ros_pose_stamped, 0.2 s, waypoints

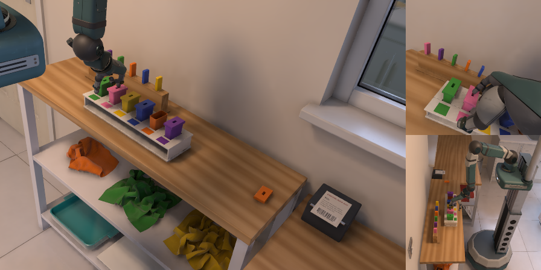R 482 172 121, 3 33 -94, 100 -10 0, 43, tips 15 7 124, 15 86 126, 7 44 74. Camera -194 -680 737, 67 46 -58, 64 -75 15
pose: {position: {x: 0.4818, y: 0.1717, z: 0.1210}, orientation: {x: -0.730, y: -0.662, z: -0.126, w: 0.113}}
gripper: {position: 0.0428}
thumb: {thumb_x: 0.0148, thumb_y: 0.0071, thumb_z: 0.1243}
index: {index_x: 0.0149, index_y: 0.0861, index_z: 0.1256}
middle: {middle_x: 0.0066, middle_y: 0.0438, middle_z: 0.0735}

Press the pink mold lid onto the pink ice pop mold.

pose: {position: {x: 0.4817, y: 0.1718, z: 0.1103}, orientation: {x: -0.729, y: -0.663, z: -0.125, w: 0.112}}
gripper: {position: 0.0427}
thumb: {thumb_x: 0.0148, thumb_y: 0.0070, thumb_z: 0.1243}
index: {index_x: 0.0150, index_y: 0.0864, index_z: 0.1256}
middle: {middle_x: 0.0066, middle_y: 0.0438, middle_z: 0.0741}
